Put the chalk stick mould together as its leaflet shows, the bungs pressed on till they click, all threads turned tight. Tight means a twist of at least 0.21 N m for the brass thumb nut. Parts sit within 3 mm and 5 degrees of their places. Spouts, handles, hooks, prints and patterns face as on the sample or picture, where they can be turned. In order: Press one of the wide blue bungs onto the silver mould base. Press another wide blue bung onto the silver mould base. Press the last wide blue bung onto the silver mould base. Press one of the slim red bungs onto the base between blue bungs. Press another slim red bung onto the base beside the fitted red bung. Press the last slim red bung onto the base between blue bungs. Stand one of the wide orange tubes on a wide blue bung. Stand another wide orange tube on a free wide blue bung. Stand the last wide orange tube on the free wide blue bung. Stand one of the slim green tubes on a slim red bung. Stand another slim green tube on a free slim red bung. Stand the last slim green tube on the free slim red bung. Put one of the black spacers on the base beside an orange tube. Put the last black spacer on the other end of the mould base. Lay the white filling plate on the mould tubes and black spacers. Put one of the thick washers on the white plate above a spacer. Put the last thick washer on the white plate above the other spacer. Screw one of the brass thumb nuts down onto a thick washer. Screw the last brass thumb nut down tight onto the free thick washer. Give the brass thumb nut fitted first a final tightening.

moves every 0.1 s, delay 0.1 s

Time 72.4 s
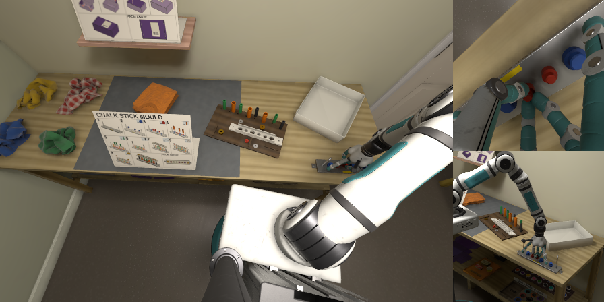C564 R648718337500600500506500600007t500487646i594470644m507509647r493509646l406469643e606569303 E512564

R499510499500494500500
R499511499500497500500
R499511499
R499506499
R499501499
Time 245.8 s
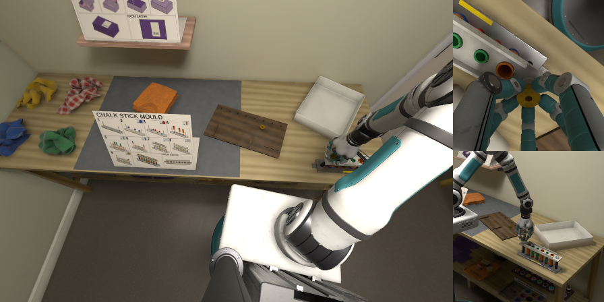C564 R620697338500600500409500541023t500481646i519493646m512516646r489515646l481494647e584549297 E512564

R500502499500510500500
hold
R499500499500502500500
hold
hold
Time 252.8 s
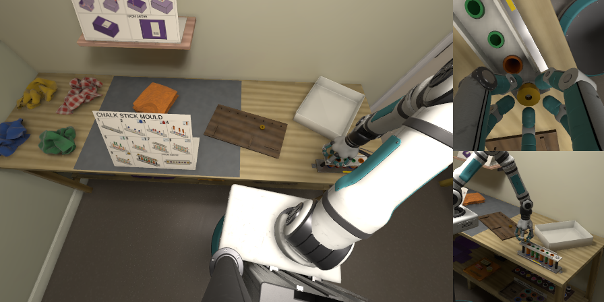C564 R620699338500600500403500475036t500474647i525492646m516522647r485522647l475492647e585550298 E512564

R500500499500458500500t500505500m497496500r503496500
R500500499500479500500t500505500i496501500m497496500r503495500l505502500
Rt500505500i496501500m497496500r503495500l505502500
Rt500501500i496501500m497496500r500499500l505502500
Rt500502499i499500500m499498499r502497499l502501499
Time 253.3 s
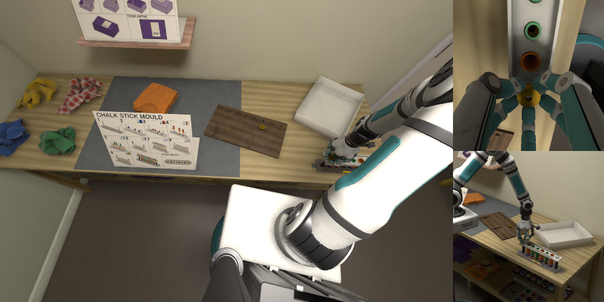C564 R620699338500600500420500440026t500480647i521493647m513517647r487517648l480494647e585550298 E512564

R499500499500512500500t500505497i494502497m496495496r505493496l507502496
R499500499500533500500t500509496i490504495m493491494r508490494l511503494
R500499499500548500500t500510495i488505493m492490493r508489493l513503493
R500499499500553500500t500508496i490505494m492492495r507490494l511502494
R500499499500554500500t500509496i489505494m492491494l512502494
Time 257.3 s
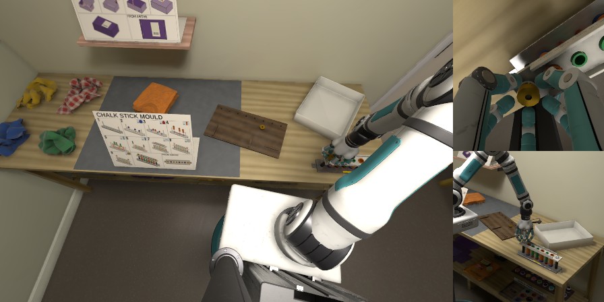C564 R620699338500600500518500402037t500473647i526491646m516522647r484521647l475492647e585550298 E512564

R500498499500446500500
R500499499501446500500
R500499499501446500500
R500499499500446500500
R500499499500446500500
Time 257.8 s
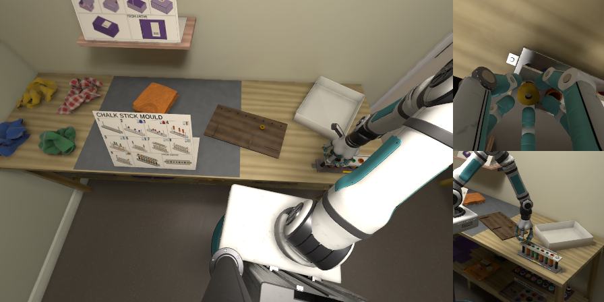C564 R620699338500600500592500461037t500473647i525492646m516522647r484522647l475492647e585549298 E512564

R500500500500447500500
R500500499500447500500
R499499499500446500500
R499499499500446500500
R500499499500446500500
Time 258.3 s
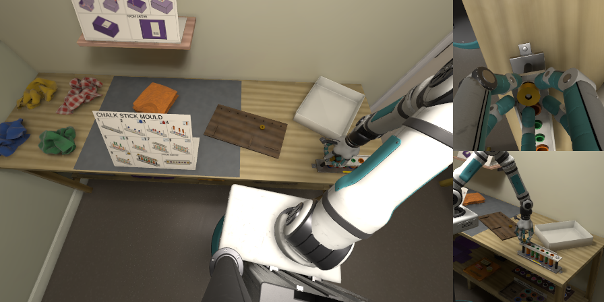C564 R620699338500600500588500547037t500473647i525492646m516522647r484522647l475492647e585550298 E512564

R500499499500446500500
R500499499500447500500
R500499499500447500500
R500500499500446500500
R500500499500446500500
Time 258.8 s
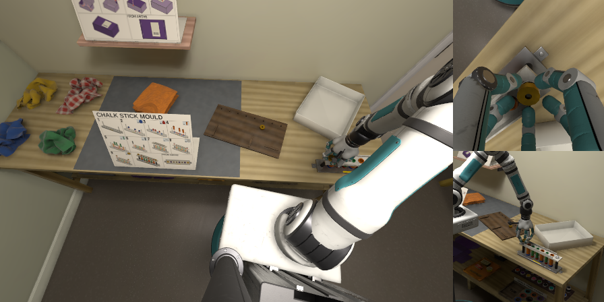C564 R620699338500600500509500600037t500473647i525492646m516522647r484522647l475492647e585550298 E512564

R500499499500446500500
R499499499500446500500
R499499499501447500500
R500499500501447500500
R500499499500446500500
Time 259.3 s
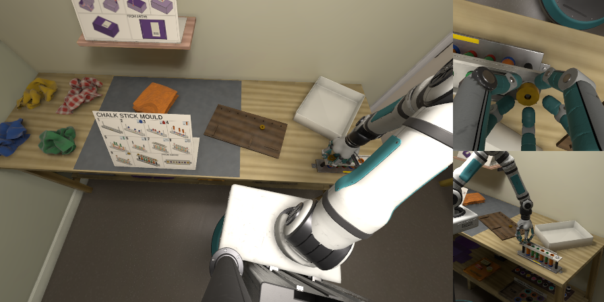C564 R620699338500600500422500562037t500473647i525492646m516522647r484522647l475492647e585550298 E512564

R500500499500446499500
R500500499500446499500
R500501499500446500500t500504500i497501500m498497500r503496500l504501500
R500501499500446500500t500506500i496502500m497496500r503495500l505502500
R500501499500457500500m497496500r503495500l505502500
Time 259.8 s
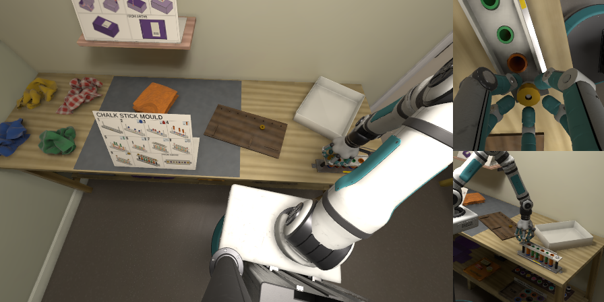C564 R620699338500600500405500468034t500475647i524492646m515521647r485520647l476492647e585550298 E512564

R499500499500477500500t500506500i496502501m497496500r504495500l506502500
Rt500502500i496501501m497496500r504495500l506502500
R500499499t500501499i495501500m497495500r501499499l506502500
Rt500503499i498501499m499498499r503497498l503501499
R500500499500510500500t500507497i494502496m496495496r505493495l507502496
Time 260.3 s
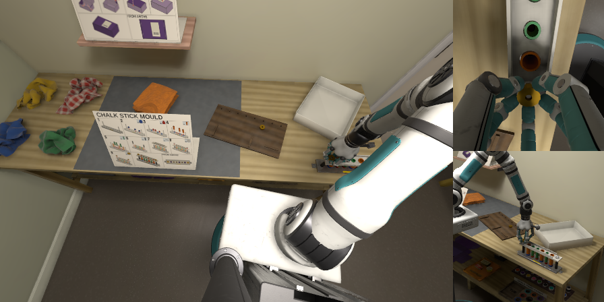C564 R620700338500600500419500441026t500478647i520494648m512517648r488517648l481494648e585550298 E512564

R500500499500531500500t500511496i489504494m494491494r508489494l511504493
R500499499500547500500t500511495i487504493m491489493r509486492l514504492
R500499499500553500500
R499499499500554500500
R499499499500554500500i488505494r507487493
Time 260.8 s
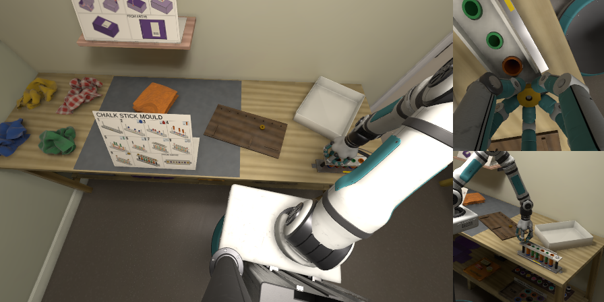C564 R620700338500600500401500516024t500480647i519494647m512516647r489516647l482494647e585550298 E512564

R500499499500554500500
R500499499500554500500
R499499499500554500500
R499499499500554500500
R499499499500554500500
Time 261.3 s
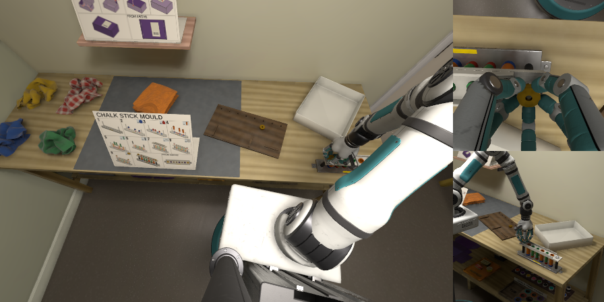C564 R620700338500600500450500587024t500480647i519494647m512516647r489516647l482494647e585550298 E512564

R499499499500554500500
R499499499501554500500
R499499499501554500500
R500499499500554500500
R500499500500553500500
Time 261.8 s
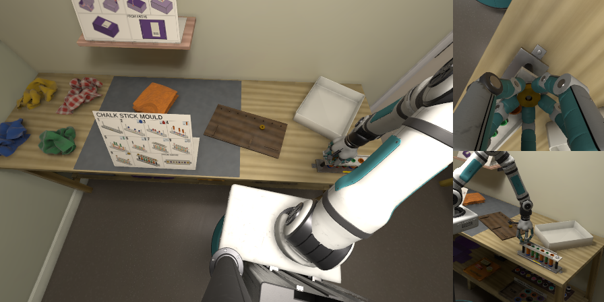C564 R620700338500600500554500584024t500480647i519494647m511517647r488516647l482494647e585550298 E512564

R499499500500553500500
R500499500501554500500
R500499500501554500500m494489494
R500499499500554500500
R500499500500554500500
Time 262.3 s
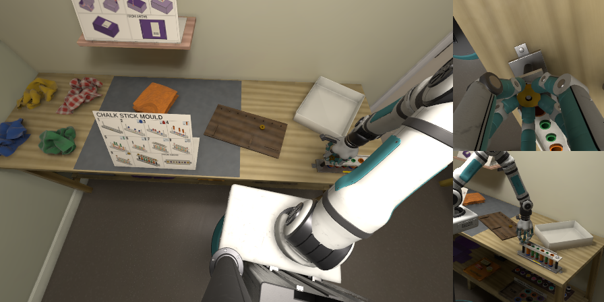C564 R620700338500600500600500501024t500480647i519494647m512516647r488516647l482494647e586550298 E512564

R500499500500554500500
R500499499501554500500
R500499499501554500500
R500499499500554500500
R500499500500554500500
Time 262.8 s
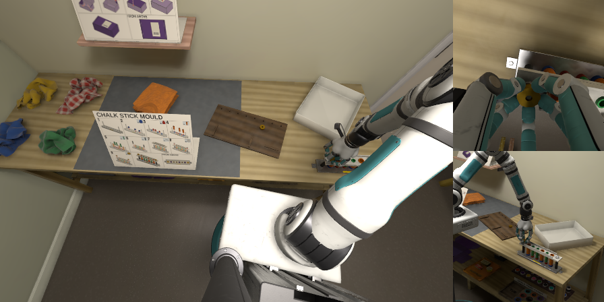C564 R620700338500600500555500416024t500480647i519494647m512516647r488516647l482494647e586550298 E512564

R500499499500554500500r507486493
R500499499500554500500t500507497i492503496m495492496r505490495l509503495
R500499499500554500500t500502499i498501499m498498499r501497499l503501499
R500499499500550500500t500499500i501500500m500501500r500501500l499500500
R500499499500531500500
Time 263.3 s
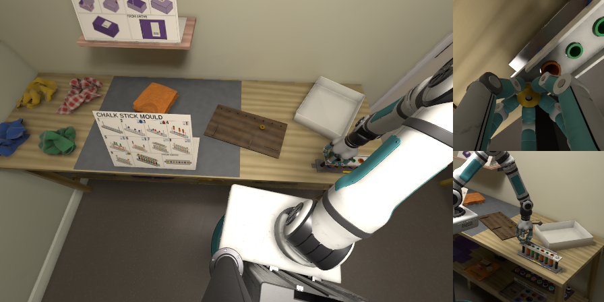C564 R620700338500600500462500408026t500479648i520494647m512517647r488517648l481494647e586550298 E512564

R500499499500512499500t500499500i501500500m501501500r499500500
Rr499500499l499499499
Rt500497499i503499499m502503499r498502499l497498499
R500499499500499500500t500495499i505498499m503504499r495505498l493497499
R500499499500484500500l495498500
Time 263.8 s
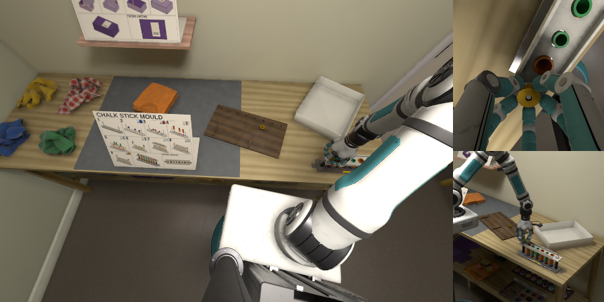C564 R620700338500600500452500412030t500477647i521493647m514519647r487519647l479493647e585550298 E512564

R499498499500463500500i503499500m502502500r498502500
R499498499500451500500
R500498499500448500500
R500498499500447500500t500501500
R500498499500447500500
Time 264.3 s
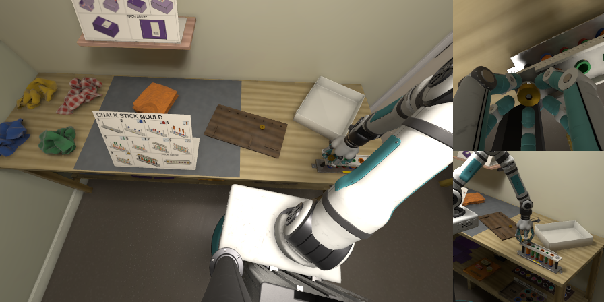C564 R620699338500600500533500406038t500473647i525492646m516521646r484522647l475492647e585550298 E512564

R500499499500447500500
R500499499500447500500
R500499499500447500500
R500499499500447500500
R500500499500447500500
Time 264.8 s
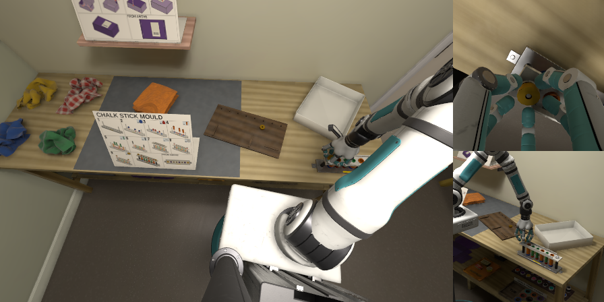C564 R620699338500600500594500466037t500474647i525492646m516521646r484522647l475492647e585550298 E512564

R500500499500447500500
R500499499500447500500
R500499500500448500500
R500499499500448500500
R499499499500447500500
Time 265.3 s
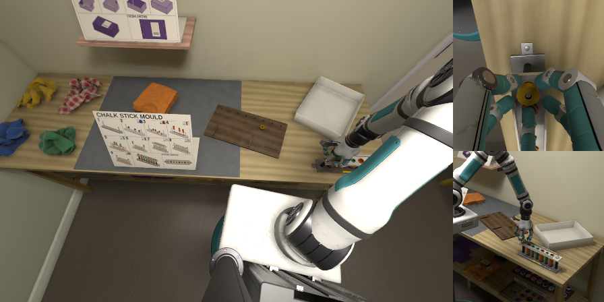C564 R620699338500600500575500566037t500474647i525492646m516521646r484522647l475492647e585550298 E512564

R499499499500447500500
R500499499500447500500
R500500499500447500500
R500500499500447499500
R500499500500447499500
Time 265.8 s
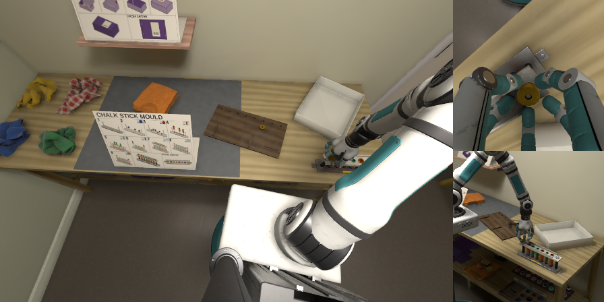C564 R620699338500600500497500600037t500474647i525492646m516521646r484522647l475492647e585550298 E512564

R500499500500447500500
R500499499500447500500
R500499498500447500500
R499499499500447500500
R499499499500447500500
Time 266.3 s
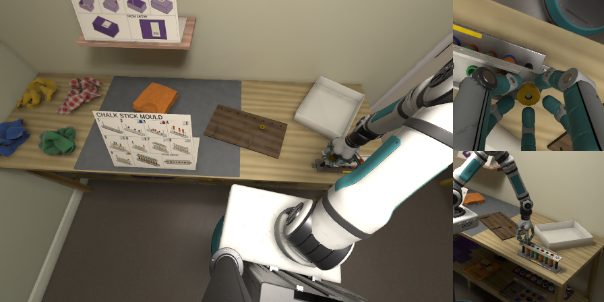C564 R620699338500600500411500545037t500474647i525492646m516521646r484522647l475492647e585550298 E512564

R500500499500447500500
R500501499500448500500t500501500r501499500l501500500
R500501499500448500500t500504500i497501500m498497500r503496500l504501500
R500501499500448499500t500505500i496501500m497497500r503495500l505502500
R500500499501462500500t500505500m497496500r503495500l505502500
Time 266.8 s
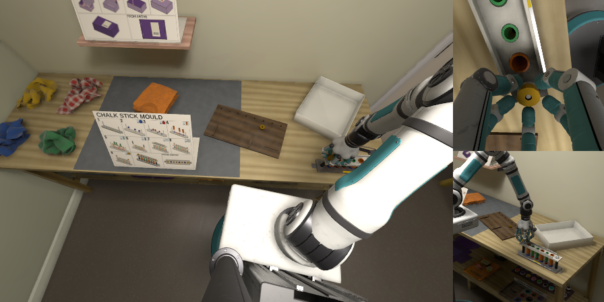C564 R620700338500600500412500452031t500477647i523492646m515520646r486519647l477492647e585550298 E512564

R499500499500483500500t500505500i496501500m497496500r504495500l505502500
Rt500505500i496502500m497496500r504495500l505502500
Rt500500499i496502500m497496500r501499499l501500499
R500499499501501500500t500503499i498501499m498498499r503497498l504501498
R500500499501516500500t500506497i494502497m495494496r506493495l508503496
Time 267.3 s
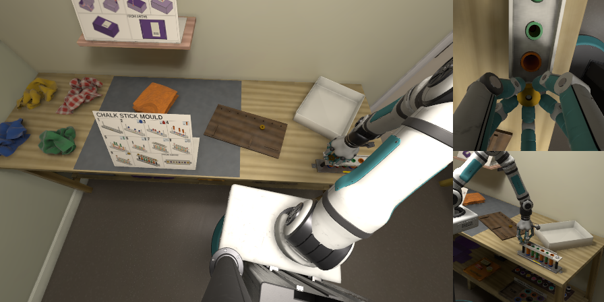C564 R620700338500600500421500439025t500479647i520493647m513517648r488516648l480493647e585550298 E512564

R500500499500537500500t500509496i491503495m494492494r507490494l511504494
R500499499500549500500t500507496i492502496m494493495r506491495l510503495
R500499499500552500500t500508496i492503495m493493495r506490494l510503495
R500499499500553500500t500508496i491503495m492492495r507489494l511503495
R499499499500553500500t500509496i490503495m492491494r508488493l512504494
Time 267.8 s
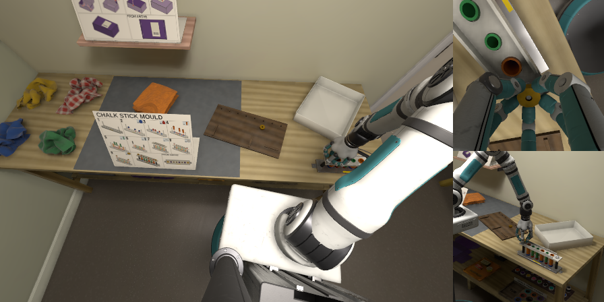C564 R620700338500600500402500518023t500481647i519494646m513516646r489516647l481494647e585550298 E512564

R499499499500553500500i489503495
R500499499500553500500m491491494
R500499499500553500500r507489493
R499499499501553500500
R499499499501553500500
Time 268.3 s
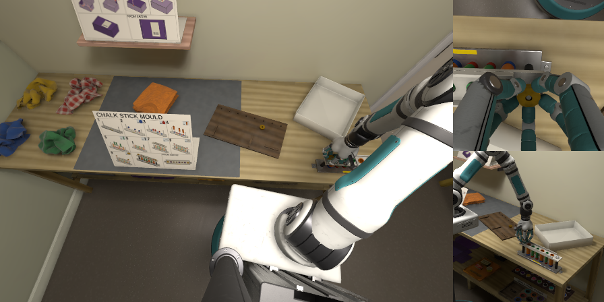C564 R620700338500600500460500591023t500480647i519493646m512516646r489515647l481494647e585550298 E512564

R500499499500553500500
R500499499500553501500
R499499499500553500500
R499499499500553500500
R499499499501553500500
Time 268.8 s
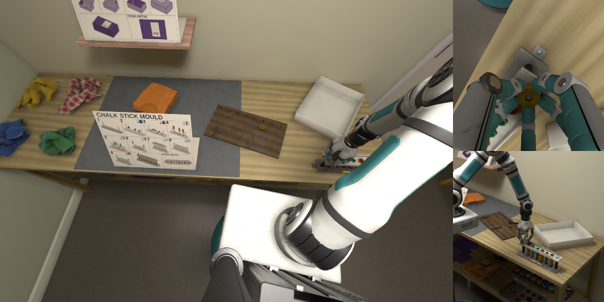C564 R620700338500600500553500585023t500481647i519494646m512516646r488516647l481494647e585550298 E512564

R500499499501553500500
R500499500500553500500
R500499500500553500500
R500499499500553500500
R500499499501553500500
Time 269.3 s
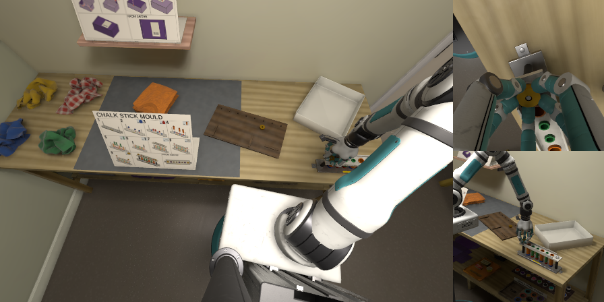C564 R620700338500600500600500503023t500481647i519494646m512516646r488516647l481494647e586550299 E512564

R500499499501553500500
R500499499500553500500
R500499499500553500500
R500499499500553500500
R500499499500553500500
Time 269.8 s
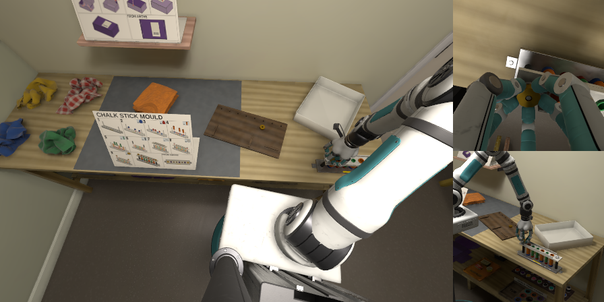C564 R620700338500600500559500419023t500481647i519494646m512516646r489516647l481494647e586550298 E512564

R500499499500553500500m490492494r507488494l512503494
R500499499500553500500t500508496i490502495m491493494r506489494l511503494
R500499499500553500500t500504498i496501498m496497498r503495498l505502498
R500499499500552499500t500499500i500499500m501500500r501500500l500501500
R500499499500537499500i501500500r500501500l499500500
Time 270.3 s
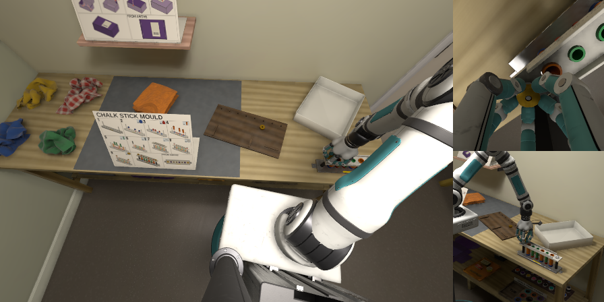C564 R620700338500600500466500406025t500480647i520494646m512517647r488516647l480494647e586550298 E512564

R499499499500516500500t500499500i501500500m501501500
Rr499501499l499499499
Rt500498499i502500499m500502499r498501499l498499499
Rt500494499i506498499m503505499r496505499l495498499
R500499499500490500500i505498500m503504500r497504500l496499500
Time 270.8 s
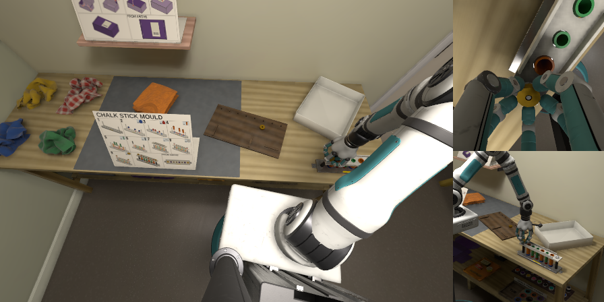C564 R620700338500600500453500412028t500478647i521493646m514518646r487518647l478493646e586550298 E512564

R500499499500470500500t500496500i504499501m502503501
R500498499500453500500t500499500i501500501
R500497499500447500500
R500498500501446500500
R500499500501446500500
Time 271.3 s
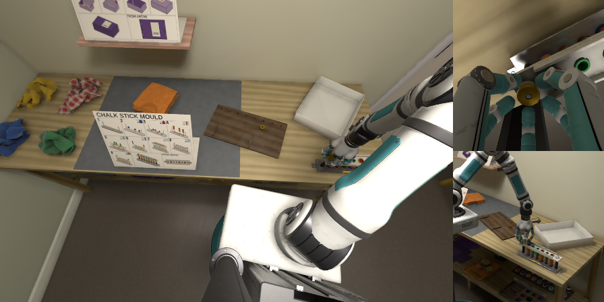C564 R620700338500600500520500402037t500473646i526492647m516522647r485521647l475492646e585550298 E512564

R500499499500446500500
R500499499500446500500
R500499499500446500500
R500499499500447500500
R500499499500447500500
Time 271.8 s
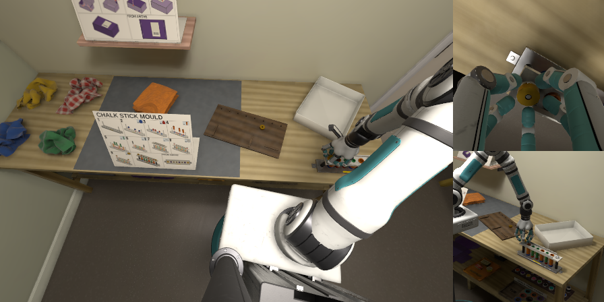C564 R620700338500600500596500473037t500473646i526492647m516522647r485521647l475492646e585550298 E512564

R500499499500446500500
R500499499500446500500
R499499499500446500500
R500499499500446500500
R500499499500446500500
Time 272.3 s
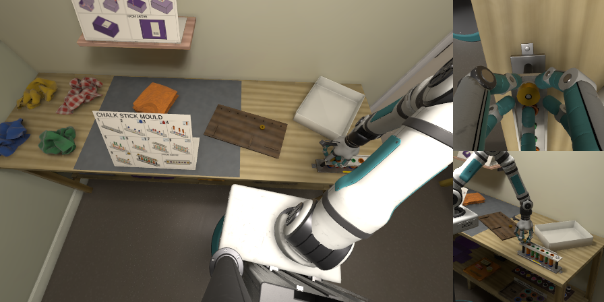C564 R620699338500600500581500558037t500473646i526492647m516522647r485521647l475492646e585550298 E512564

R500499499500447500500
R500500499500447500500
R500500500500446500500
R500499500500446500500
R499499499500446500500
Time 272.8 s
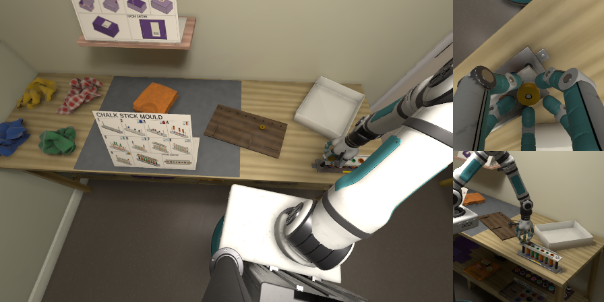C564 R620700338500600500496500600037t500473646i526492647m516522647r485521647l475492646e585550298 E512564

R499499499500446500500
R500499499500446500500
R500499499500446500500
R500499499500446500500
R499500499500446500500
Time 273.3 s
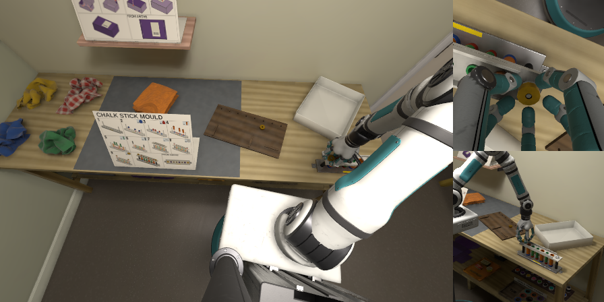C564 R620699338500600500409500542037t500473646i526492647m516522647r485521647l475492646e585550298 E512564

R500500499501447500500
R500501499501447500500t500501500i498501500m498498500r501498500l501500500
R500501499500446500500t500504500i495501500m497495500r503496500l504501500
R500501499500449499500m497495500
R500500499500468500500t500504500i495501500m497495500r503496500l504501500
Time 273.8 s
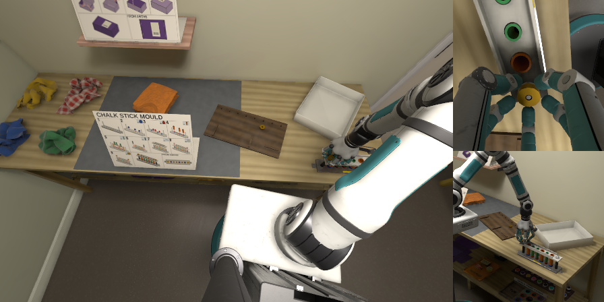C564 R620700338500600500414500449031t500476646i522493647m514519647r486518647l477493646e586550298 E512564

Rt500504501i495502500m496495500r503496500l504501501
Rt500504501i495502500m496495500r501499500l504501501
Rt500505500i500500499m499499499l505502500
R500499499500503500500t500502499i497501498m497496498r503497498l503501498
R499500499500521500500t500507496i489504494m492490493r508490494l510503494
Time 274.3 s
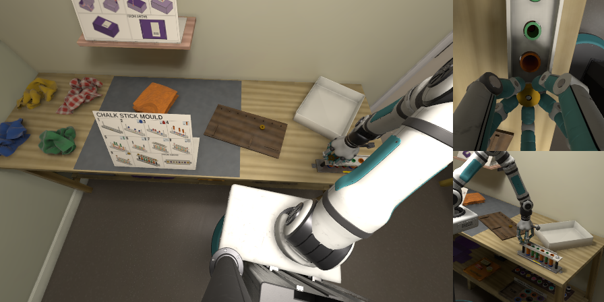C564 R620700338500600500419500441026t500480648i520493647m512517648r487517648l480494648e586550298 E512564

R499500499500541500500t500512493i481507490m488483489r512484489l517505490
R500499499500550500500t500511494i483507491m488485490r511486491l515504492
R500499499500552500500t500512493i482508490m487484489r511485490l517504490
R500499499500552499500t500513493i481509489m486483488r513484489l519505489
R500499499500552499500t500514492i479509487m485481486r514482487l521505487
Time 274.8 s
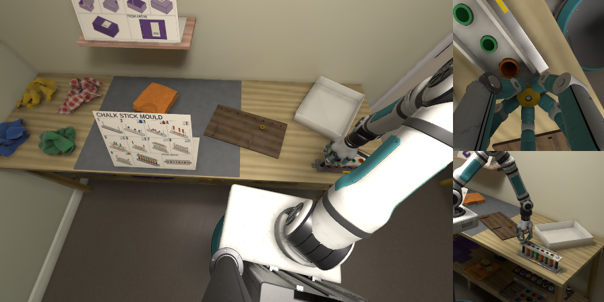C564 R620700338500600500401500514022t500481646i518493646m511515647r488515647l481495646e586550298 E512564

R499499499501552500500l521505488
R500499499501552500500i480510488
R500498499500552500500
R500498500500552500500
R500499499500553500500
